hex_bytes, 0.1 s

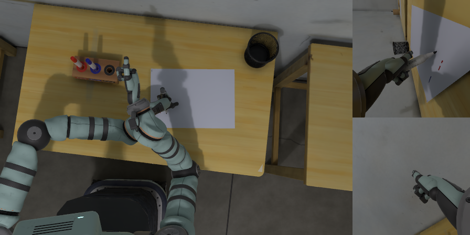R -186 1036 223, -89 -16 44, 45 -9 89, 0, tips 45 84 66, 20 40 48, 4 38 46. L -55 1355 213, -6 68 73, -96 15 -22, 0, tips 54 -81 66, 18 -35 49, 4 -38 46. Base. Camera 1398, 0 100 9, 100 0 0

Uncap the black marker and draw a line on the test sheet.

800800800800800800FFF8008008008008008008008008007E47FF823800800800FFF800800800800800800800800800800800800
